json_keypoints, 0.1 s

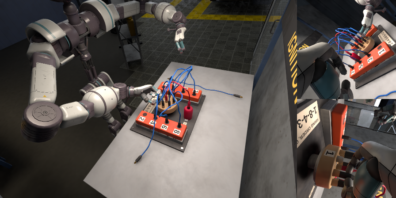R 565 -41 139, 92 -12 -36, 17 98 11, 2, tips 22 43 132, 27 76 136, 9 56 79. L 567 367 242, 40 -20 -90, -19 94 -29, 6, tips 24 -39 133, 26 -77 135, 9 -54 93. Base. Camera 898 -598 807, -43 57 -70, 87 48 -14
{"right": {"points": [454.0, -26.7, 182.9, 563.1, -52.0, 138.2, 566.9, -30.2, 140.6], "thumb": [22.2, 42.9, 132.2], "index": [27.1, 75.5, 135.6], "middle": [8.9, 55.6, 78.5]}, "left": {"points": [519.1, 390.4, 349.8, 564.6, 379.2, 238.6, 569.5, 354.5, 246.2], "thumb": [24.1, -39.1, 132.7], "index": [26.2, -77.4, 135.3], "middle": [8.9, -54.2, 92.5]}, "base": [0.0, 0.0, 0.000]}

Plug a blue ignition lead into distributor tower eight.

{"right": {"points": [454.7, -27.9, 181.9, 563.2, -55.7, 136.8, 567.8, -28.9, 139.7], "thumb": [22.3, 39.3, 132.2], "index": [27.1, 78.3, 135.8], "middle": [8.9, 55.6, 77.7]}, "left": {"points": [519.2, 390.3, 349.4, 564.7, 379.1, 238.1, 569.6, 354.5, 245.7], "thumb": [24.3, -39.2, 132.7], "index": [26.2, -77.3, 135.3], "middle": [8.9, -54.2, 92.7]}}
